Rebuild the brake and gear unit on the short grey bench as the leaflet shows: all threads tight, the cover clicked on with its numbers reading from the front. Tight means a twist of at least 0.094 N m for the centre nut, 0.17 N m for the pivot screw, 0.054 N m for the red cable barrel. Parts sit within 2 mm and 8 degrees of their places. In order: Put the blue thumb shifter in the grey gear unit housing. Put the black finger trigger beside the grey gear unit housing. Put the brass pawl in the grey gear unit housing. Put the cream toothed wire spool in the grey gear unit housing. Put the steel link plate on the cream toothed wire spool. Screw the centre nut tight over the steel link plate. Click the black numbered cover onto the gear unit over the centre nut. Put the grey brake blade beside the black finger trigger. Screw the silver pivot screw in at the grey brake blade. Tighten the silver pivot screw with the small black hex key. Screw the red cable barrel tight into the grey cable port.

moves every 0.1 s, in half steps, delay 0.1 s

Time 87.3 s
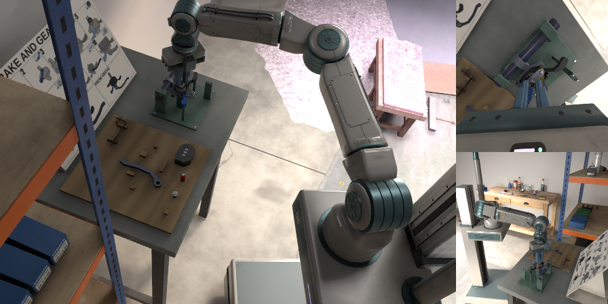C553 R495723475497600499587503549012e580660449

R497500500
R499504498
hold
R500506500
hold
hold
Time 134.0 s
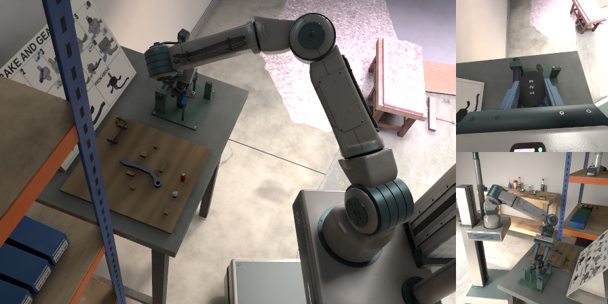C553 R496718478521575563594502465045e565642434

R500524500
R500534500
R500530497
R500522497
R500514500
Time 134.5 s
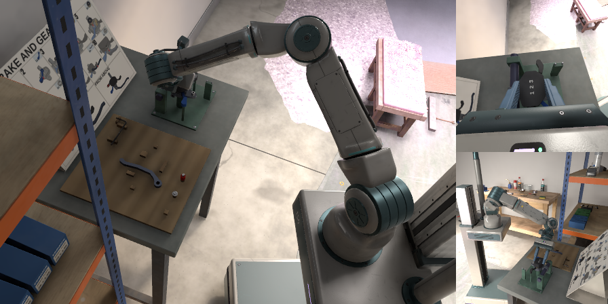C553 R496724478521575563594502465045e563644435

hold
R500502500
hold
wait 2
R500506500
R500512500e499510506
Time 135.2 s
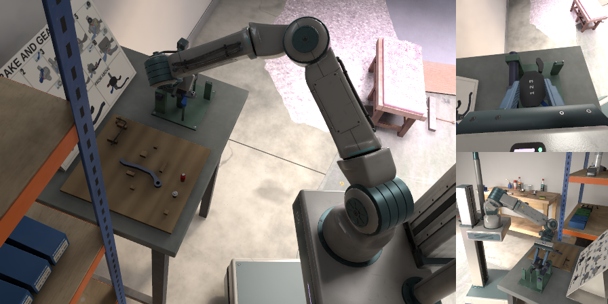C553 R496725478522575562594502465045e563645435

R500516500e500514507
R500522500
R500524500
R500526500500498500500
hold
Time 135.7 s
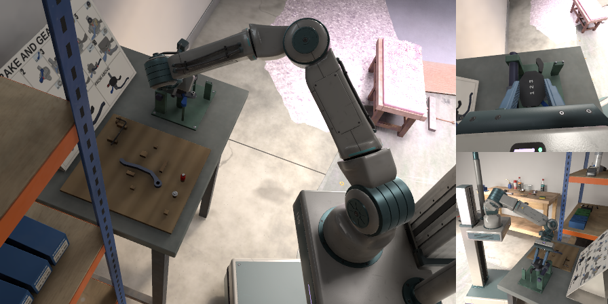C553 R496725478522574563594502465045e563646435

hold
R500512500
R500502500
R500498500
hold
hold
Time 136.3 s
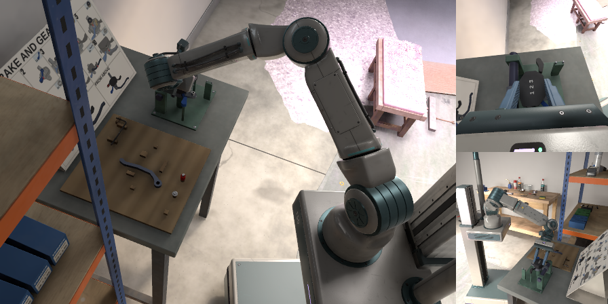C553 R496725478521574563594502465045e563645435

R500498500497500500514
R500498500497500500508
hold
hold
R500496500
R500490500
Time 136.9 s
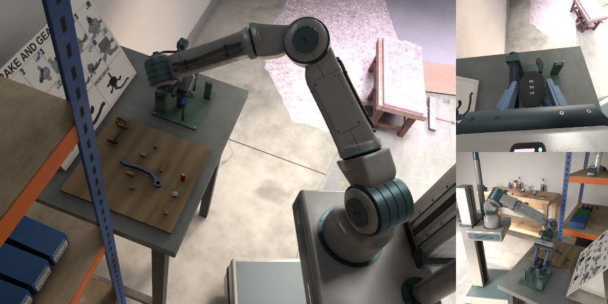C553 R496725478522575563594502465053e563645435

R500480500
R500472500
R499464498
R500460497e512482496
R496472475494490502500e520480500
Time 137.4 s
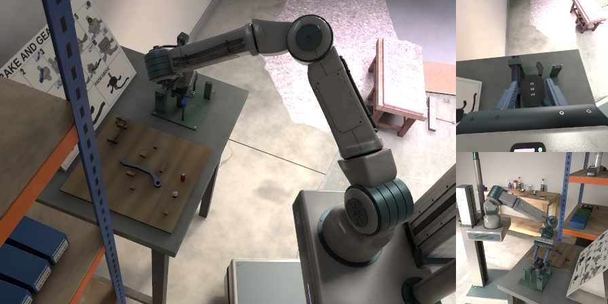C553 R496720478521575562594502466053e564642434

R489496438482474506500e532478503
R482520406472462506500e536482505
R480536393468458504500e533492510
R476542391467456502500e524504515
R477544390466456501500e516514518
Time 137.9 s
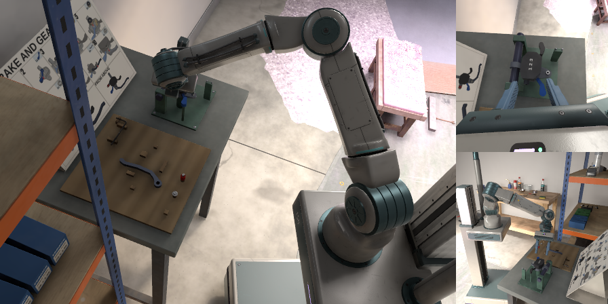C553 R493719462505584553599502487053e571638435

R479542388464456499500e509524518
R479542388465456496500e499532518
R476542388465456494500e486540518
R476542388467456490500e474546515
R477542390468456487500e463552510
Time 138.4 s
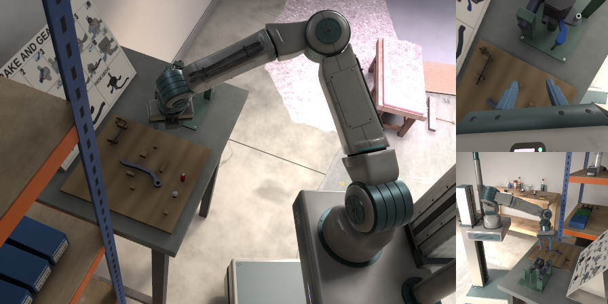C553 R487729434491596526597502525053e572644439

R479542391469458486500e456558505
R480536403473462488500e456554501
R484528422479470488500e459544496
R490516450487480492500
R496508478
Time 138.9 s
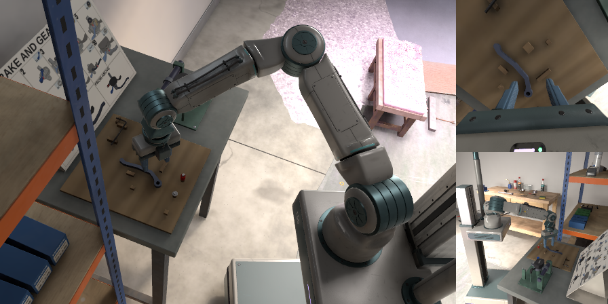C553 R482738409497600501583502556053e562656440

hold
hold
R500500500
R500500500500500500463
R500506500
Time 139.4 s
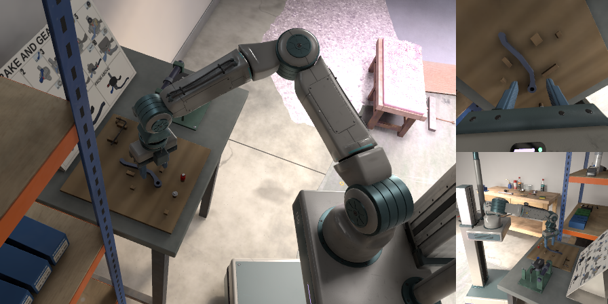C553 R481739406498600498581503559053e560658439

R500514500
R500528500
R500536500
R500536500
R500528500
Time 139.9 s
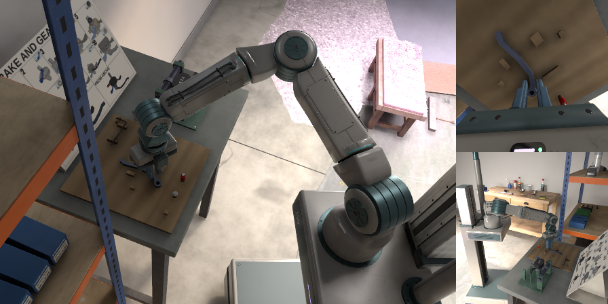C553 R481744406498600498581502559016e559660439

R501516502
hold
hold
R500498500500500500484
hold
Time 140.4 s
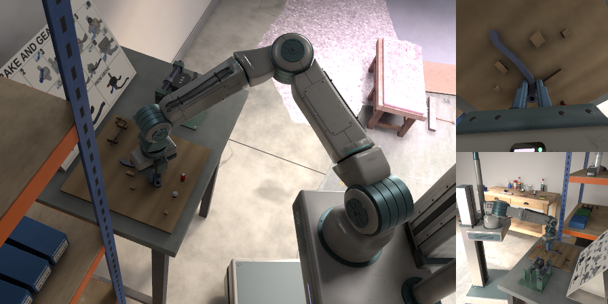C553 R481748407498600498581502559016e558662440

hold
R500500500
R500498500
R500486500e504498502
R500472500e506490501
R500464500e507484500
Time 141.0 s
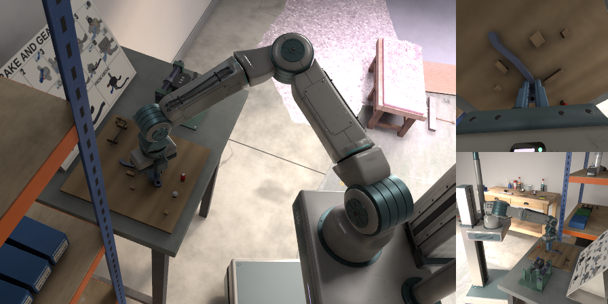C553 R481747407498600498581502559010e558661440

R499464498e505482496
R499476498e503490498
hold
R501498502500502500500
R500500500
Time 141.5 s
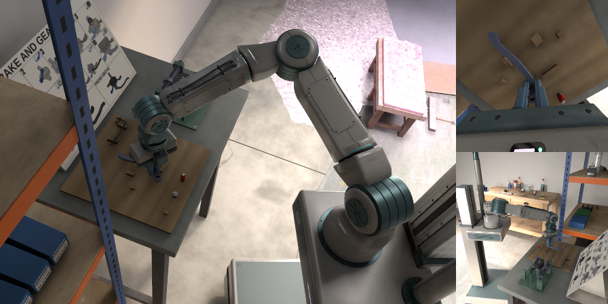C553 R481740406498600498581502559010e560659439

hold
hold
R504478509500506500500
R508454521500514500500
R515424536500524500500e537456502
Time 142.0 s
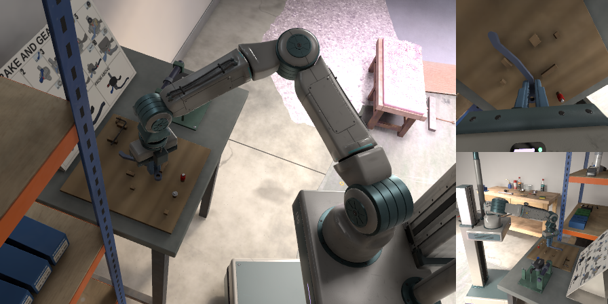C553 R481738408498600498583502556010e560658439

R520410547500532500500e545452504
R527412567500544500500e554452505
R535432584500556500500e559458506
R541462599500566500500e560470510
R545486606500572500500e557482513
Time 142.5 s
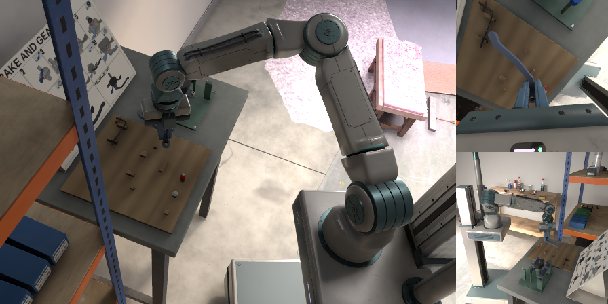C553 R488719423498600498597503523010e572646440

R547498610500574500500e554488512
R548500611500574500500e550492510
R548498611502574499500e544494509
R547500610502574499500
R545508611500572500500
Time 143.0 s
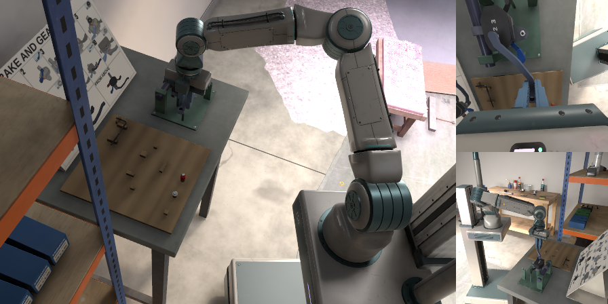C553 R500718451498600499591502459010e586643443

R545516606501570502500
R538530591501560502500e520518513
R529540568500546500500e511524514
R516538538500526500500e504522512
R505526514e499512506
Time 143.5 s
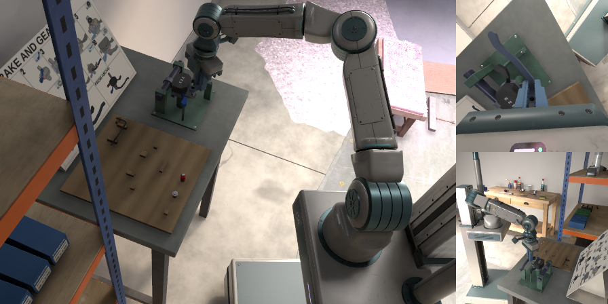C553 R510725474497600499559501420010e592646446

R502514499
hold
R500500500
hold
hold
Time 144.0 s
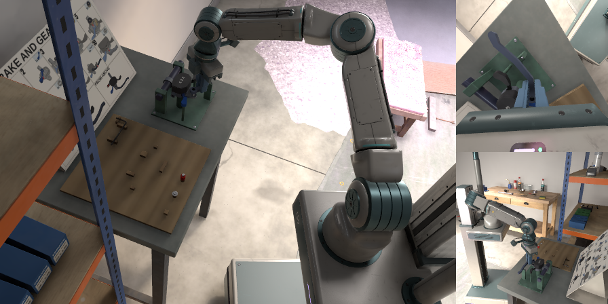C553 R510728474497600499558501419010e592648447

hold
R501500502
R500500503
R500504503501502502500
R498506501
R500508500
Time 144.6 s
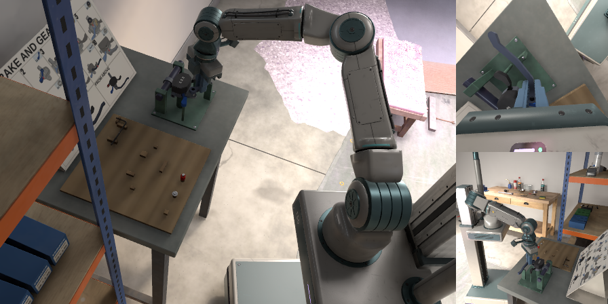C553 R510728474496600500558502418010e592648447

R499506498
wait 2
R499504498
R500502497
hold
R502502499
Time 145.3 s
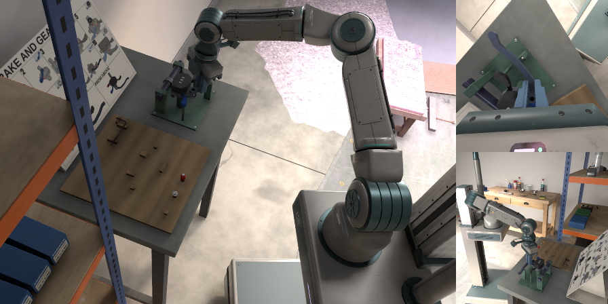C553 R510728474496600500557502418010e592648447

hold
R501500502
R500498503
hold
R497500502
R497500502
hold
R496500501
hold
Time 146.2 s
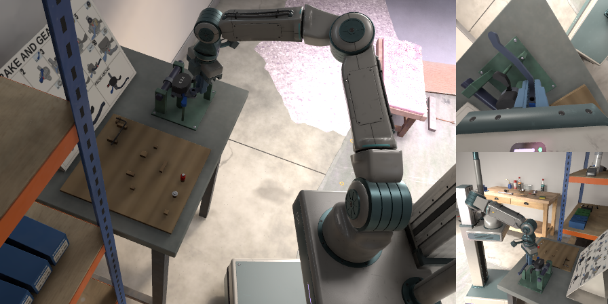C553 R510729474496600499558502419010e592648447

R497500500
hold
R499498498
R500498500
R498500501
R498502501
R498506501
hold
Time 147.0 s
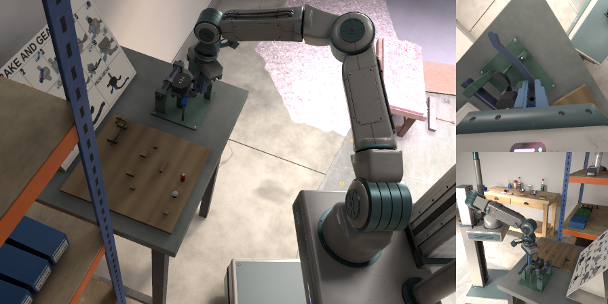C553 R510729474496600500558502418010e592648447

hold
hold
R498502501
R498504501
R498508501
R498508501
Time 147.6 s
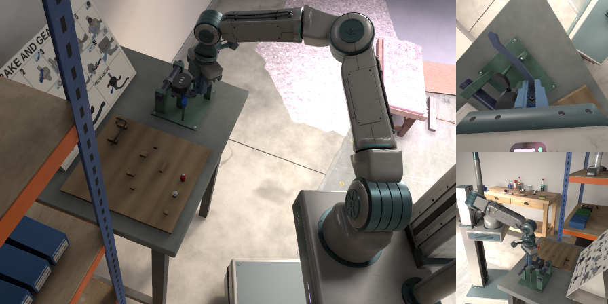C553 R510730474496600500558502418010e592648447

R498506501
R498504501
hold
hold
R498504501500500500514
R498502501500500500507
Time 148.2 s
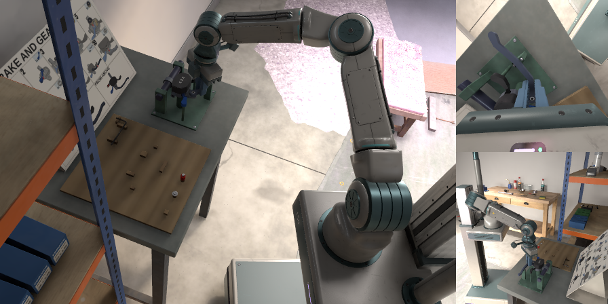C553 R510731474496600500558502418010e591649447

R500502500
hold
R502496499
R500492500
R500484500
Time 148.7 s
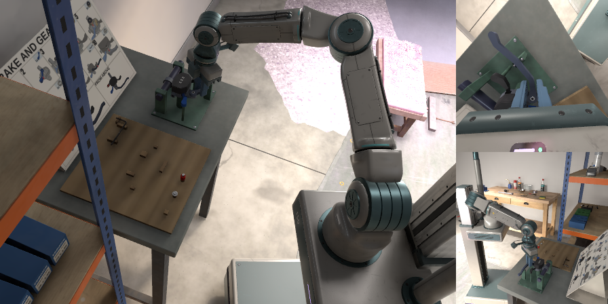C553 R510731474496600500558502418017e591649447

R500476500
R500468500
R499462498e505488496
R496468475500492500500e506486495
R493486440499478498500e505484494
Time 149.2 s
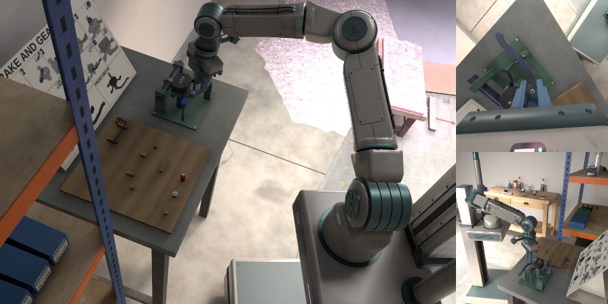C553 R510723474496600500558502419017e592646446

R489502408499466498500e500482490
R488512397500462500500e498484491
R487516395500460500500e494488492
R487518395500460500500e487492492
R485516394499460498500e482494493
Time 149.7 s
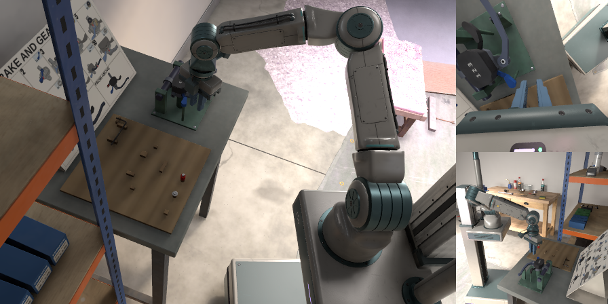C553 R507725451497600499579502439017e592642444

R487516395499462498500e477496492
R488516397499462498500e472498493
R487518395498462501500e467500492
R487516395498462501500e463500490
R487516395499462498500e457504490
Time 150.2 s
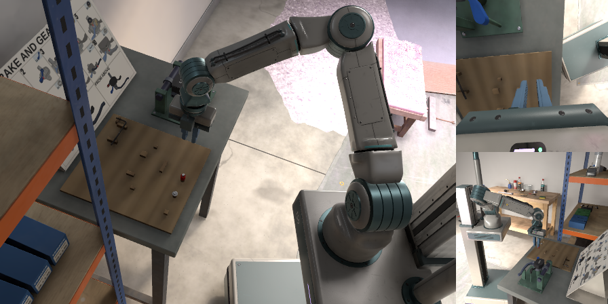C553 R503729424497600499595502469017e586641442

R487516395499460498500e450506487
R487518395500460500500e446508485
R487516395500462500500e444506482
R487516395500462500500e439510478
R488514407500466500500e444510479
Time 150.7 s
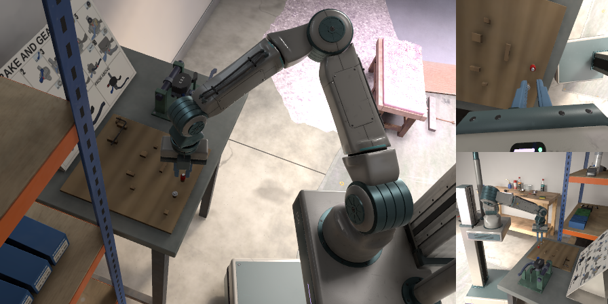C553 R500733398499600498600502502017e573642438

R491512427500472500500
R495508454498482501500
R497504480
R499500496
hold
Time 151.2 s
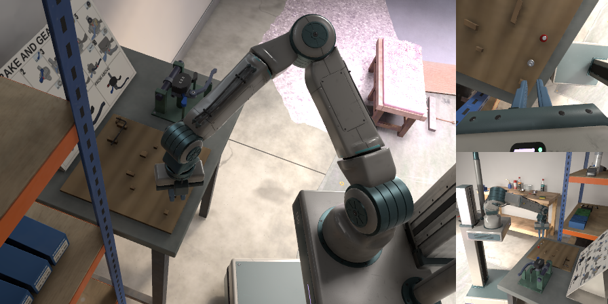C553 R498735385498600498598502520017e563644434

hold
R495518526
R490536547499500498500
R492546546
R496540521e495530514
R498524504
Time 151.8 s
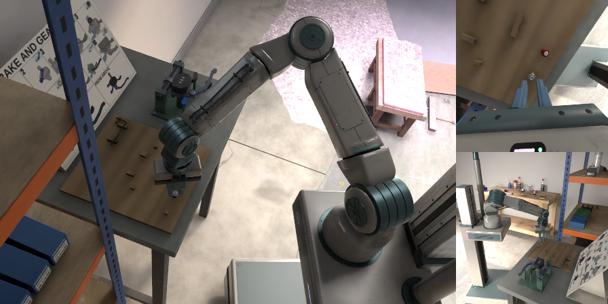C553 R496741392499600497598502520017e564648437

R500510500
hold
hold
hold
R500500500500498500483
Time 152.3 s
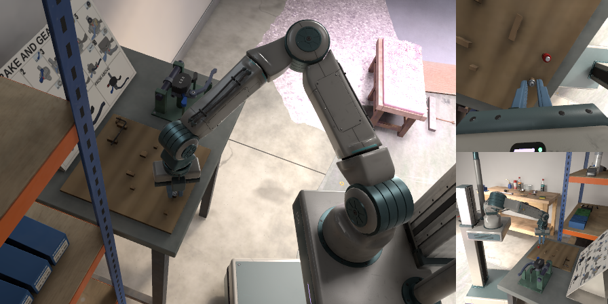C553 R496744392499600497598502520017e563650438

hold
R500500500
hold
R500492500
R500478500
R500466500
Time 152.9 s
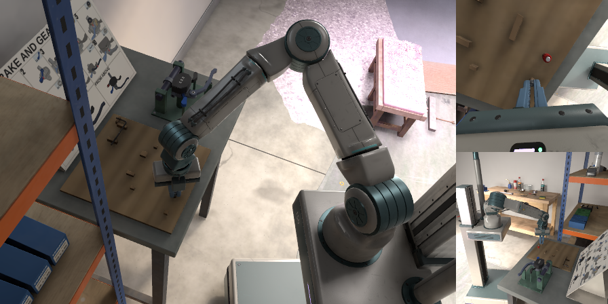C553 R496744392499600497598502520007e563650438

R500462500
R500470500
hold
hold
hold
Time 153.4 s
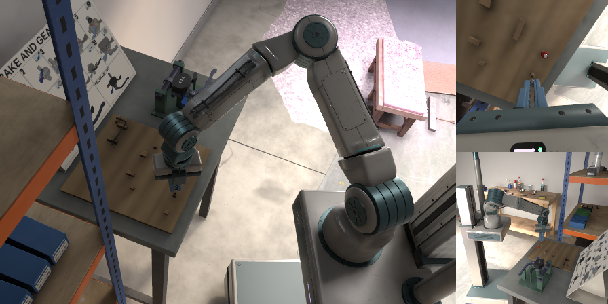C553 R496737392499600497598502521007e566645437

hold
R502494523500496500500
R504488552500490500500e533506520
R509480588500484500500e553510531
R511476612500480500500e562512533
R512474623500476500500e566510531
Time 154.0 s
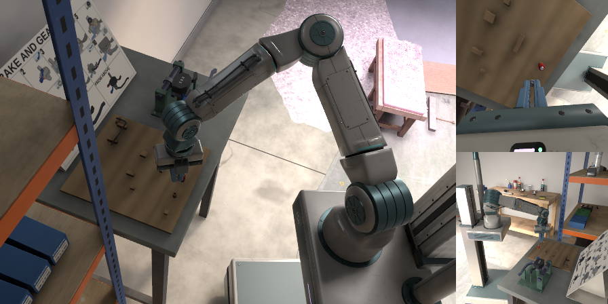C553 R497735401499600497596502527007e571647440

R513472625502476499500e559510526
R512474626503476500500e552514523
R512474626503476500500e544516519
R512472626501474502500e538516517
R511472624500474500500e531518514
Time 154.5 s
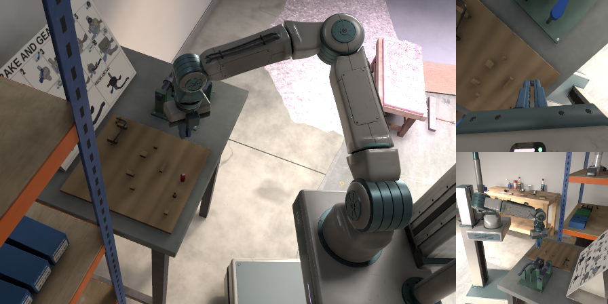C553 R500728433498600498589502546007e585650447

R511472624500476500500e521518512
R511476622502476499500e514520509
R511488609503478500500e507522510
R510502590503482500500e502524509
R505514554501490502500
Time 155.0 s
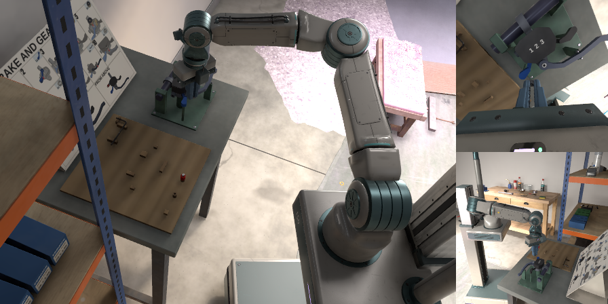C553 R504722464498600498577503563007e590655450

R500520520500496500500
R498514501
R499506498
hold
hold
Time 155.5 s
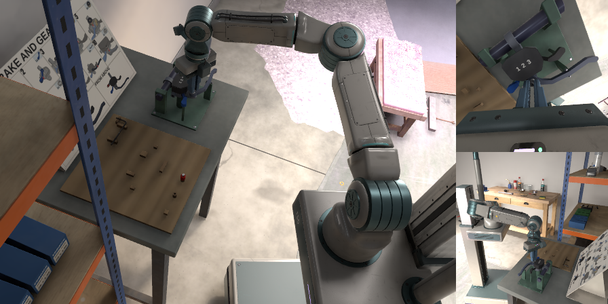C553 R504725471498600499574502567007e590658451

hold
R502500499501500502500
R503500500
hold
R501502502
R500506500
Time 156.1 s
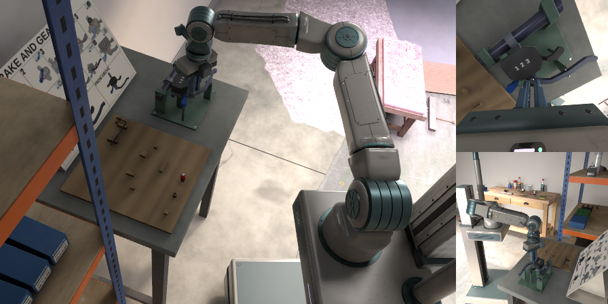C553 R505725471497600499574503567007e591658451

R500508500
R499508498
R499510498
hold
hold
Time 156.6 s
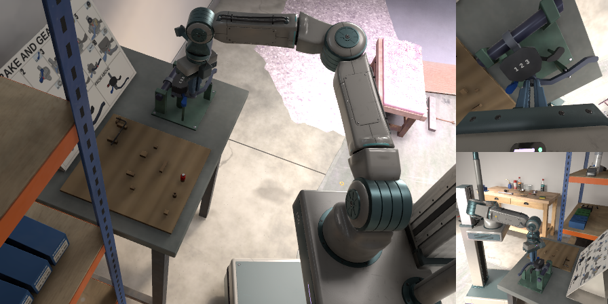C553 R505726471497600500574502567007e591658451

hold
R500500500500548500500
R500500500500596500500e498484494
R500500500500624500500
R501500502500626500500
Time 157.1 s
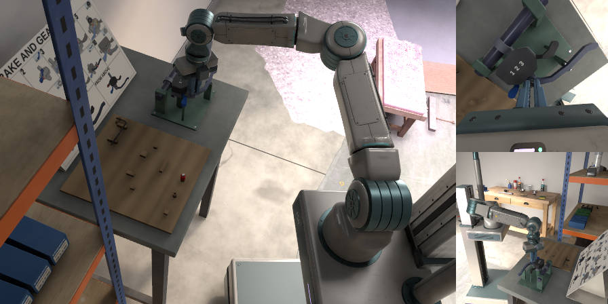C553 R505727470497600499591503541007e590657450

R503500500500626500500e496472488
R504500502500626500500
R504500502500626500500e493474488
R506500501500626500500
R506500501499626498500e491472484
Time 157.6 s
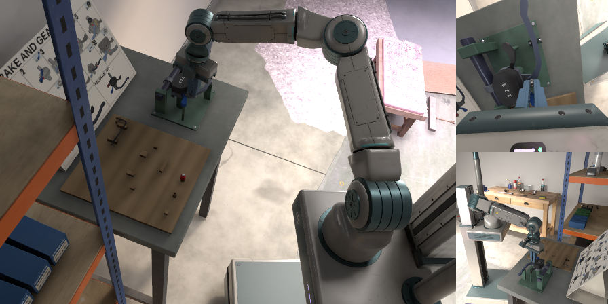C553 R504727470496600499579502438007e588650447

R507500500499626498500
R507500500499626498500e487472482
R507498500499626498500
R509498498499626498500
R509498498499628498500e484472479
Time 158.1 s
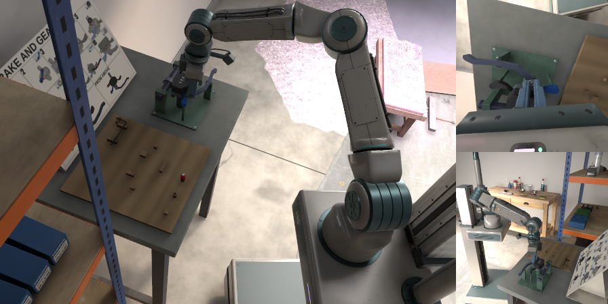C553 R504727471496600500482499402007e585643443

R509498498497628500500
R510498497497626500500
R510498497496626498500e479472476
R509498498498626497500e479476476
R509496498496626498500e479478476
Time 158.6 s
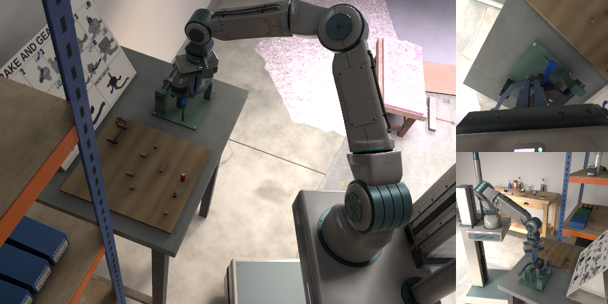C553 R504727471496600500404496471007e581636437

R509496498499626498500e478476474
R508496497499626498500e477476472
R508496497499626498500e476476471
R506496498499626498500e476478471
R506494498499618498500
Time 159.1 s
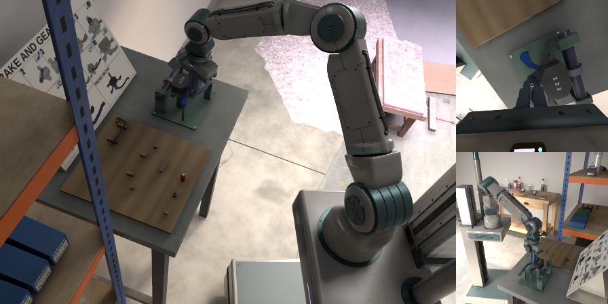C553 R504728471496600500430498571007e575631431

R507494500499578498500
R506494501
R506494501500506500500
hold
hold
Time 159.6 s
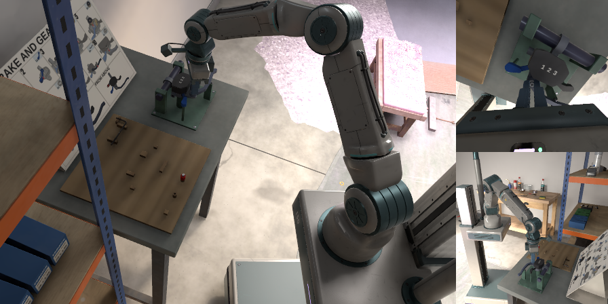C553 R504728471497600499479500598007e571628428

R506494501500498497514
R506494501500498497505
hold
hold
R499500498500474500500
